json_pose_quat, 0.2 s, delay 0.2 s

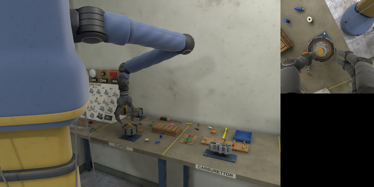R 498 -363 141, 1 -1 -100, -34 94 -1, 66, tips 0 -48 178, 15 40 178, -15 40 178. Base. Camera -863 -371 632, 97 -7 -22, -8 -100 -4
{"arm": {"position": [0.498, -0.363, 0.141], "rotation": [0.005, -0.172, 0.985, -0.005], "gripper": 0.066, "thumb": [0.000, -0.048, 0.178], "index": [0.015, 0.040, 0.178], "middle": [-0.015, 0.040, 0.178]}, "base": [0.000, 0.000, 0.000]}

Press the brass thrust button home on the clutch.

{"arm": {"position": [0.514, -0.369, 0.201], "rotation": [0.004, -0.172, 0.985, -0.002], "gripper": 0.081, "thumb": [0.000, -0.052, 0.176], "index": [0.015, 0.050, 0.178], "middle": [-0.015, 0.050, 0.178]}}
